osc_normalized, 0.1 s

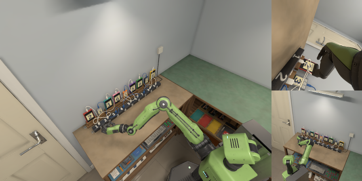R 609 -568 106, 36 -92 -16, 93 36 6, 9, tips 17 30 106, 18 65 108, 6 44 74, -10 40 66. Base. Camera 579 46 1041, -24 -66 -72, -93 37 -3

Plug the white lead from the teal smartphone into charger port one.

[-0.051, 0.011, 0.118, 0.004, -0.088, -0.026, 0.28, -0.007, -0.030, 0.029, -0.004, 0.033, 0.028, 0.000, 0.000, 0.000, 0.000, 0.000, 0.000, 0.000, 0.000, 0.000]
